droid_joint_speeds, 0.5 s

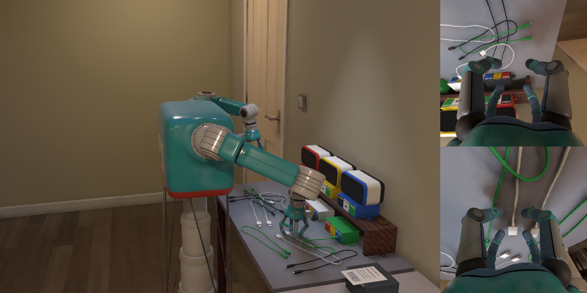R joints 60 41 -86 101 70 -67 -93, 371 -143 21, -7 9 -99, -98 20 8, 50, tips 0 -31 123, 26 0 124, 0 32 123, -32 0 123. L joints 46 83 -48 134 80 -82 10, 353 330 217, 15 -1 -99, -61 78 -10, 55, tips 0 34 123, 34 0 123, 0 -34 123, -34 0 123. Torso joints 507. Base. Camera -229 -1583 816, 20 94 -27, 98 -21 -1

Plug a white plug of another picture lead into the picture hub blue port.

[0.05, 0.05, 0.04, 0.09, 0.05, -0.06, 0.03, 0.53, 0.000, 0.000, 0.000, 0.000, 0.000, 0.000, 0.000, 0.000, 0.000, 0.000, 0.000, 0.000, 0.00, 0.00, 0.00, 0.00, 0.00, 0.00, 0.00, 0.57, 0.000, 0.000, 0.000, 0.000, 0.000, 0.000, 0.000, 0.000, 0.000, 0.000, 0.000, 0.000, 0.000, 0.000, 0.000, 0.000]
